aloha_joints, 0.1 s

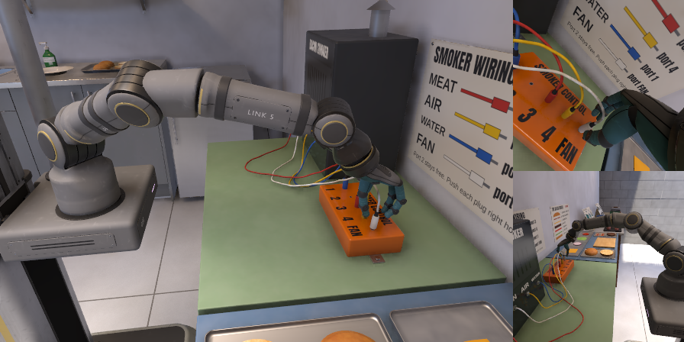R joints 41 57 38 54 -23 41 -15, 656 -200 88, 0 0 -100, 100 -1 0, 27, tips 13 19 105, 20 58 106, 5 59 105. Torso joints 538. Base. Camera 378 -700 456, 9 88 -46, 99 -11 -3
[0.722, 1.002, 0.667, 0.948, -0.403, 0.713, -0.256, 0.33, 0.013, 0.019, 0.105, 0.020, 0.058, 0.106, 0.005, 0.059, 0.105, 0.538, 0.000, 0.000, 0.000]

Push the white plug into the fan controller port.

[0.723, 1.002, 0.667, 0.950, -0.403, 0.711, -0.255, 0.25, 0.012, 0.025, 0.105, 0.020, 0.052, 0.106, 0.005, 0.054, 0.105, 0.538, 0.000, 0.000, 0.000]
